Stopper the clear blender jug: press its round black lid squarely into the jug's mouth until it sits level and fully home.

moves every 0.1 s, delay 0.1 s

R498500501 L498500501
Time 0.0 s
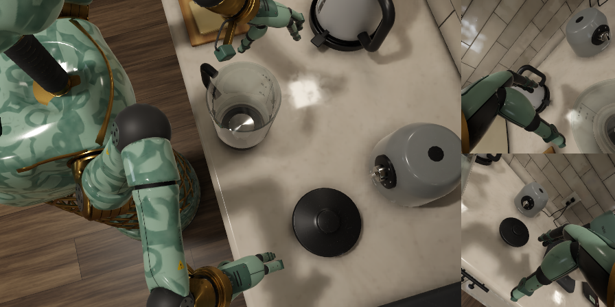C577 R503675243500600500596500527081t513490603i518589604m503590605e470627286 L516667339500600500404500473080t513510603i518411604m503411605e453631373

Rm500499500
Ri498500500m500484499
Ri496500500m500463488
Ri496500500m501452468
Ri497500500m502462462
Rm502482471
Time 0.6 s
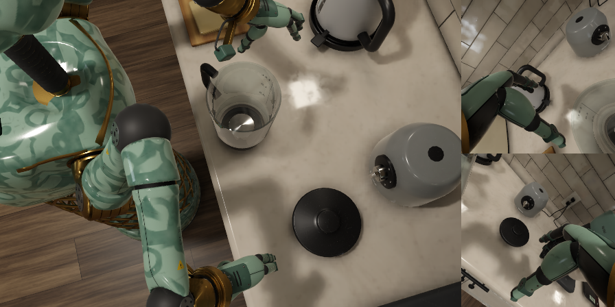C577 R503675243500600500596500527066t513490603i514589604m504547587e470627286 L516667339500600500404500473080t513510603i518411604m503411605e453631373

Rm501495487
Rm500498494
Rt500501500m500500496
R504502503502501500500t500509501i499492501 L497498504
R513507506506502500500i499489501 L496496508
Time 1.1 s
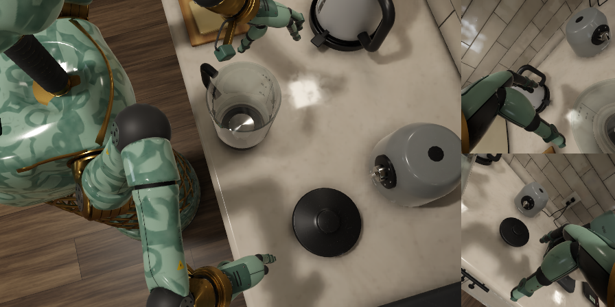C577 R504676243500600501596500526058t513492604i513587604m505537563e470627285 L515666339500600500404500473080t513510603i518411604m503411605e453631373

R522514510510503501500t500508501i500492501 L496493511
R530519514514504502500t500506500i500495500 L495491514
R534521516516505502500t500508501i500493501m500500499 L494490516
R535523516516506501500t501521500i501480500m500500497 L494489517
R534524516516506501500t500508500i500492500m500500499 L494489516
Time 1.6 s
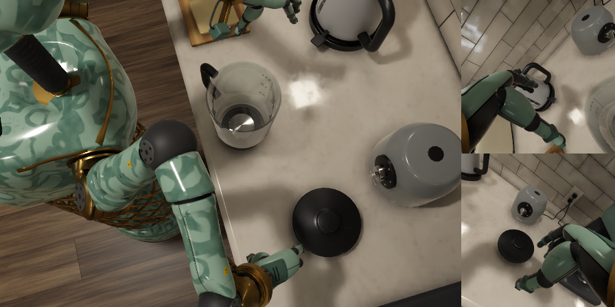C577 R519684250497597524598498520041t513503605i513575606m505537562e478631282 L514662346500600500404500473080t513510603i518411604m503411605e451631377

R532525516517505501500t500496499i500505499m500500501 L493489516
R531527515517505501500 L493490514
R530529514517506502500 L494492512
R529532514516506502500i500503500 L496495509
R528534513516506501500
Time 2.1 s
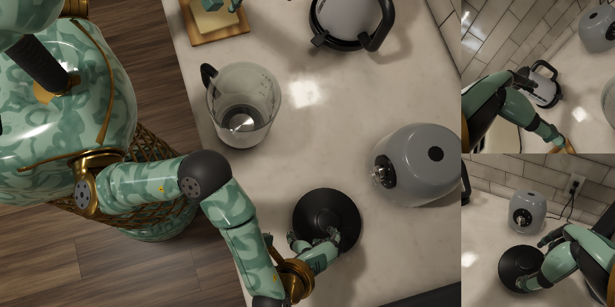C577 R537699259497585553600498509041t513503604i513576605m505537563e489641274 L512657353500600500404500473080t513510603i518411604m503411605e447630381

R524534511516506501500
R520534509515505501500
R515530507511504501500
R509524506507503500500
R504515504504502499500
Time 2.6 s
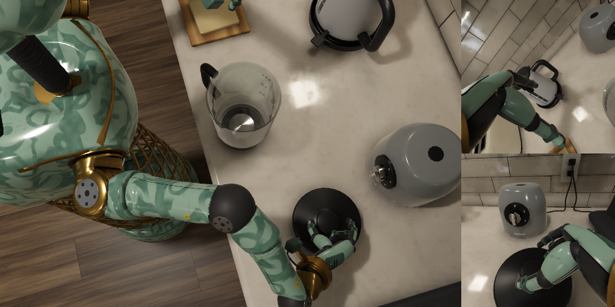C577 R549716264499569573600500501042t513502604i513577605m505537563e497656265 L512657353500600500404500473080t513510603i518411604m503411605e447630382

R500506502
hold
hold
hold
hold
hold
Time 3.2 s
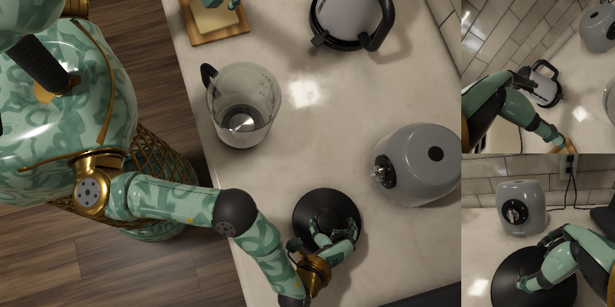C577 R550719265501567574600499500042t513502604i513577605m505537563e498660264 L512657353500600500404500473080t513510603i518411604m503411605e447630382

R497499502 L497500501
hold
hold
hold
L498501501
R498501500t500503500i500499500
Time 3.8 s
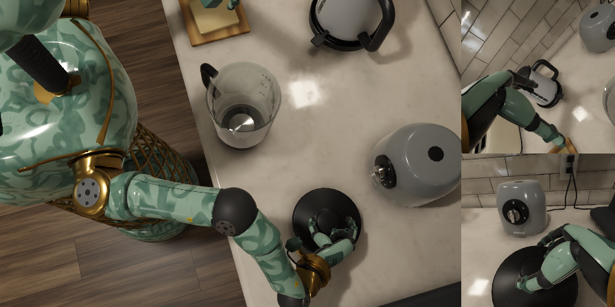C577 R549719265501567574600499500042t513502604i513577605m505537563e498659264 L511657353500600500404500473080t513510603i518411604m503411605e447630382

R498503500500500501500t500508501i500494501m500500499
R498504500t500502500i500499500m500499500
R498504500i500499500
R498505500
R498505501
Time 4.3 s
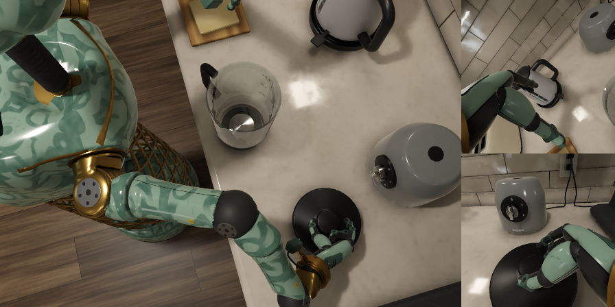C577 R549721264500567574600500500038t513505604i513574606m505536563e498661264 L511657353500600500404500473080t513510603i518411604m503411605e447630382

R498505501
R498505501
R498505501
R498505501
R498505501
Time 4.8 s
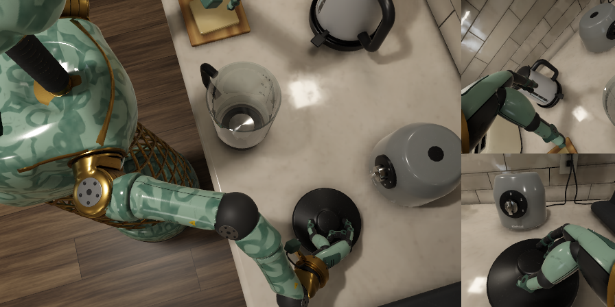C577 R549724265500567574600500500038t513504604i513574605m505536563e499663263 L511657353500600500404500473080t513510603i518411604m503411605e447630382

R498505501
R498505501
R498506501m500501500
R499499501
Rt498499501
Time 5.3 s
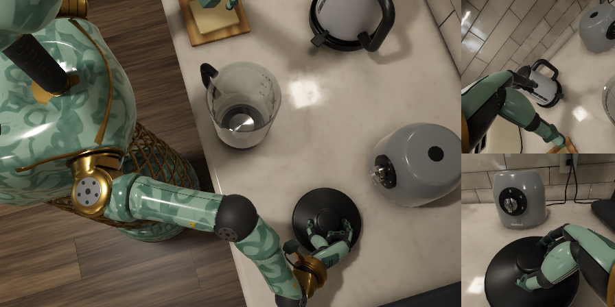C577 R549725264500567574600500500039t514505604i513575605m505537562e499665262 L511657353500600500404500473080t513510603i518411604m503411605e447630382

hold
Rt499500500
hold
hold
R497500501t499504500i499494500
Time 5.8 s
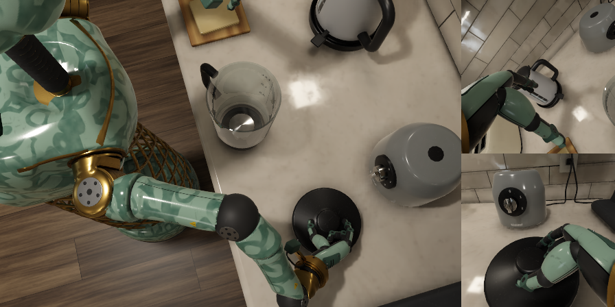C577 R549725264500567574600500500039t513504604i513575605m505537562e499664263 L511657353500600500404500473080t513510603i518411604m503411605e447630382

Rt500507500i500492500
Rt500508500m500500499
Rt500515499i501486499m500500497
Rt500519498i501482498
Rm500500497
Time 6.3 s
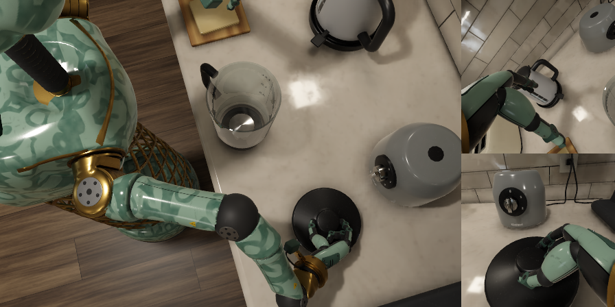C577 R549725264500567574600500500031t514510605i513569606m505537561e499664263 L511657353500600500404500473080t513510603i518411604m503411605e447630382

Rt500520497i501480497m500500497
hold
R499499501m500500497
R499496501
R498490501
R498482501m500500498
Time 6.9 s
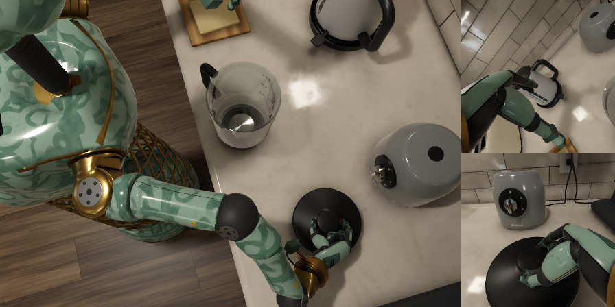C577 R549724264500567574600500500030t512511605i512569605m505537556e499664263 L511657353500600500404500473080t513510603i518411604m503411605e447630382

R498473501
R497463502
R498457502t502520497m500501498
R498455501500500500500
R498458501
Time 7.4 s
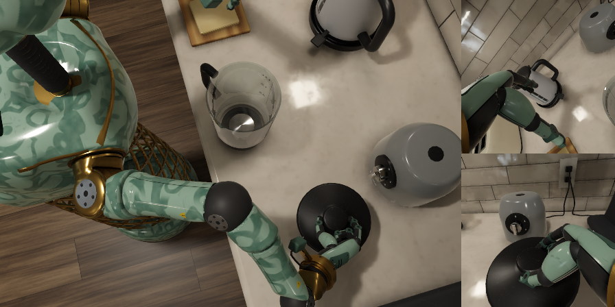C577 R549704265500567574600500499030t512511605i512569605m505538553e494650266 L511657353500600500404500473080t513510603i518411604m503411605e447630382

R499465501
R499474501
R498487501
R498496501
hold
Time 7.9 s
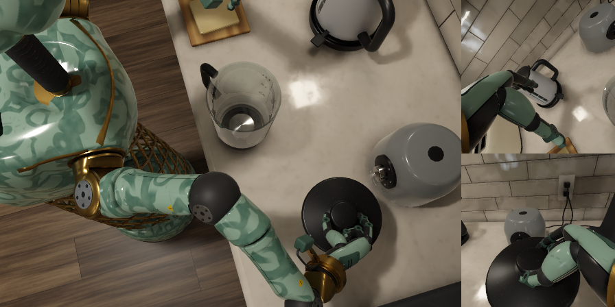C577 R549693265500567574600501500030t512511605i512569605m505538553e491645267 L511657353500600500404500473080t513510603i518411604m503411605e447630382

hold
R493492508500497500500
R487482515500493500500
R481474523500489500500
R476470530501487500500
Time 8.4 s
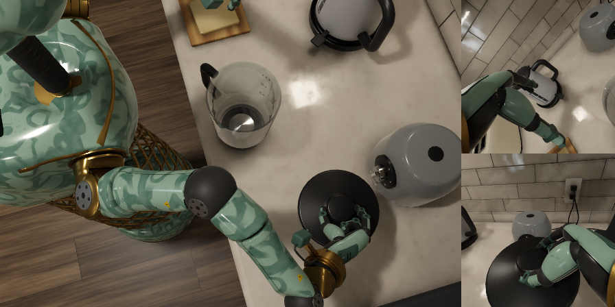C577 R546688268495567574600501506030t512511605i512569605m505538553e490643269 L511657353500600500404500473080t513510603i518411604m503411605e447630382

R473470534501485500500
R471473535501485501500
R471478536501485501500
R470482538501485501500
R469485539501485501500
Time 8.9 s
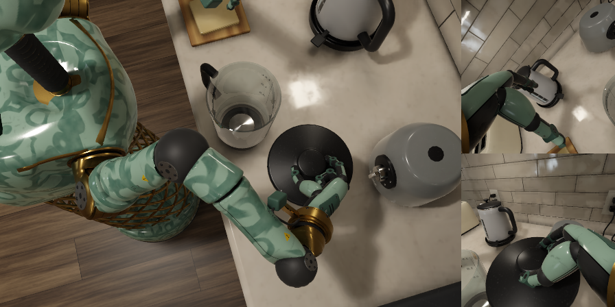C577 R531674287475566571595501532030t512511605i512569605m505538553e482634279 L511657353500600500404500473080t513510603i518411604m503411605e447630382

R468489540501484500500e483492519
R467494541502484500500e481491515
R467497540501485501500e481491510
R469500538501486501500e482492507
R472502535501487500500e486495506
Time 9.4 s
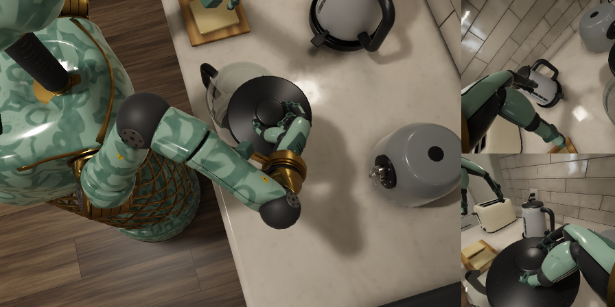C577 R514670308456565562582501557030t512511605i512569605m505538553e470628289 L511657354500600500404500473080t513510603i518411604m503411605e447630382

R477503528501489500500e491498507
R483503520501492501500e495499504
R491502511e499500500
hold
hold
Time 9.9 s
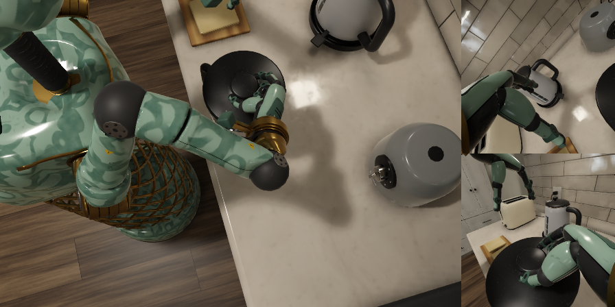C577 R505671319447564556574501568030t512511605i512569605m505538553e464626292 L511657354500600500404500473080t513510603i518411604m503411605e447630382

hold
R498500500
hold
R498501500499500499500
R498503500
R498505499499500499500
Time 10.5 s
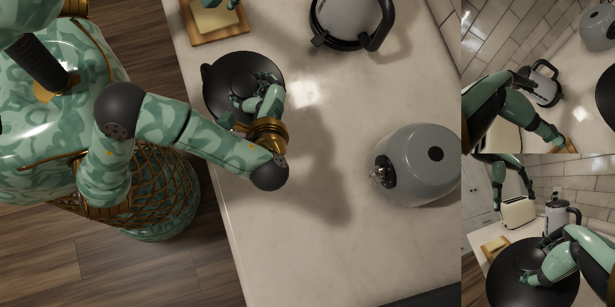C577 R505672319448565556574501568030t512511605i512569605m505538553e464626292 L511657354500600500404500473080t513510603i518411604m503411605e447630382

R498505499
R498505499
R498506500
R499506500
R499505500
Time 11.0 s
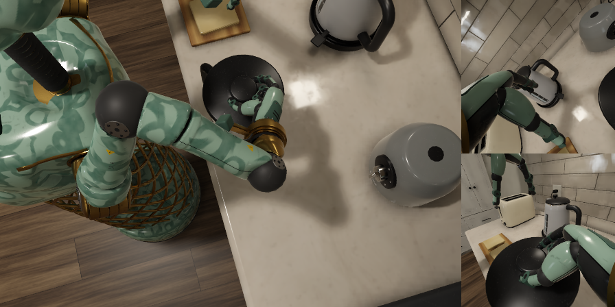C577 R505674319448565555574501568030t512511605i512569605m505538553e464626293 L511657354500600500404500473080t513510603i518411604m503411605e447630382

R499505500
R498505500
R498506499
R498506499
R499507500
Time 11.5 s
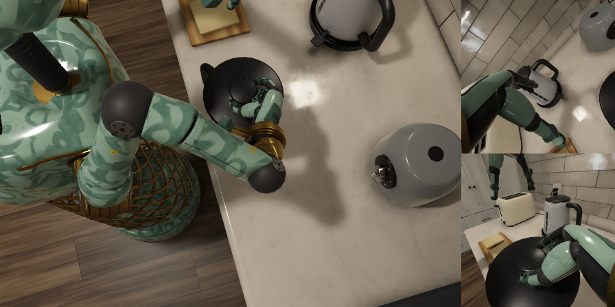C577 R505677319448565556574500568030t514511605i513569606m505538553e466627292 L511657354500600500404500473080t513510603i518411604m503411605e447630382

R499509500
R498511501
R500500501499500500500
R499499501
hold
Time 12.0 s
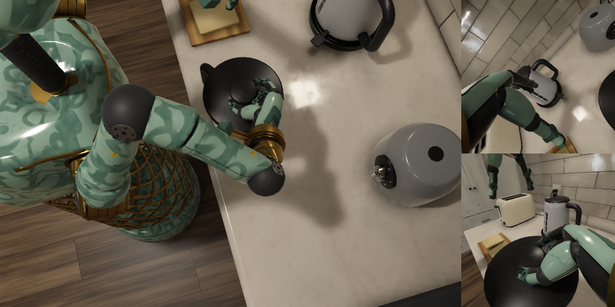C577 R506677318449565556574499568030t515511605i513569606m505538553e466627292 L511657354500600500404500473080t513510603i518411604m503411605e447630382

hold
hold
hold
R497500501499500501500t501513498i501487498
R497499501t500503500i500497500
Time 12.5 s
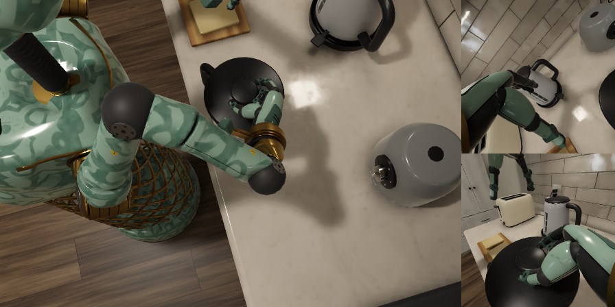C577 R505677319449565556574500568030t514511605i513569606m505538553e466627292 L511657354500600500404500473080t513510603i518411604m503411605e447630382

Rt500499500i500501500
R498498500t500498500i500502500
Rt501497500i500503500
R498497500t501493500i500505500m500500501
R499494500t500490500i500510500m500499504
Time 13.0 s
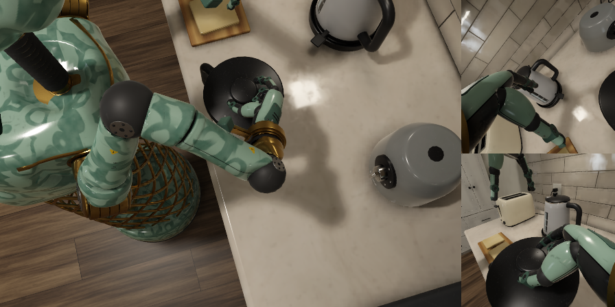C577 R505677319448565556574501568034t514509605i513572605m505538553e465627293 L511657354500600500404500473080t513510603i518411604m503411605e447630382

R499489499i500506500m500498506
R499482497t499495500m500499506
R500476492m500500505
R502476480m500500504
R503479469
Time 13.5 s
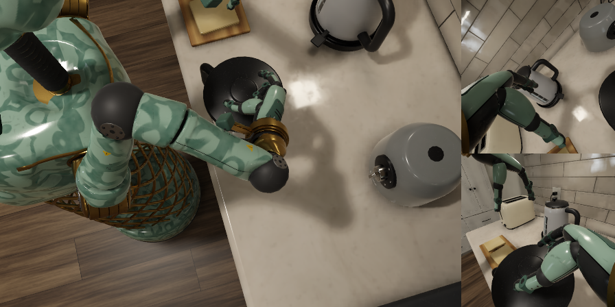C577 R505669317448565555574501568047t513499605i513579606m505537560e463625291 L511657354500600500404500473080t513510603i518411604m503411605e447630382

R504483464
R505487464
R504491470
R502493478
R500496489
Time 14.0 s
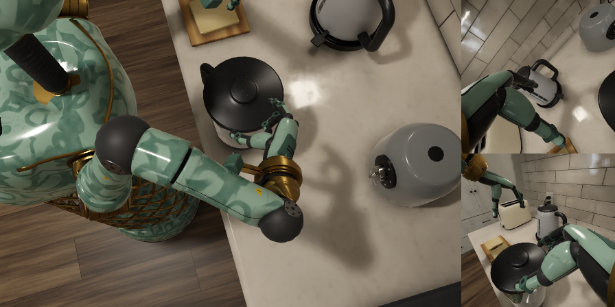C577 R509660298448565556574501568047t513499605i513579606m505536562e467624278 L511657353500600500404500473080t513510603i518411604m503411605e447630382

hold
hold
hold
hold
R498500500
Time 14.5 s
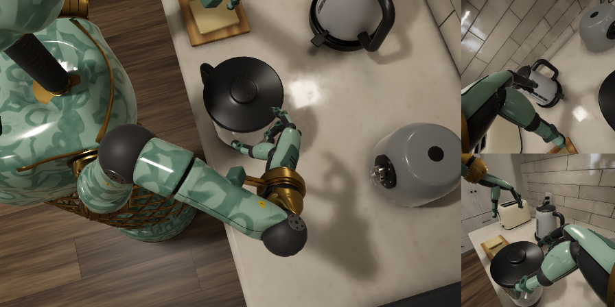C577 R509659297448565555574501568047t513499605i513579606m505536562e467624278 L511657354500600500404500473080t513510603i518411604m503411605e447630382

hold
hold
hold
hold
hold
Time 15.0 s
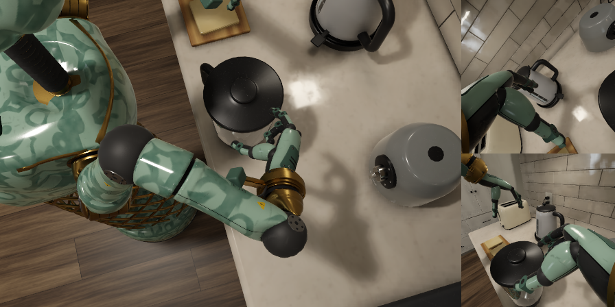C577 R509659296448565556574501568047t513499605i513579606m505536562e467624278 L511657353500600500404500473080t513510603i518411604m503411605e447630382

hold
hold
hold
hold
hold
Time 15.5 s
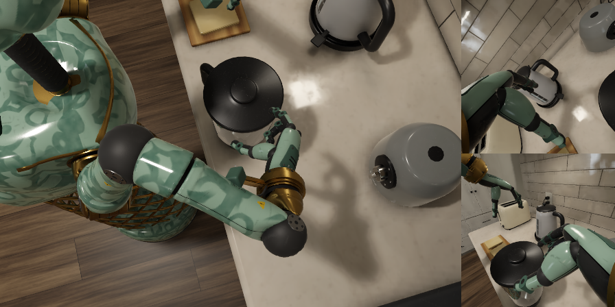C577 R509659296448565555574501568047t513499605i513579606m505536562e467624278 L511657353500600500404500473080t513510603i518411604m503411605e447630382

done
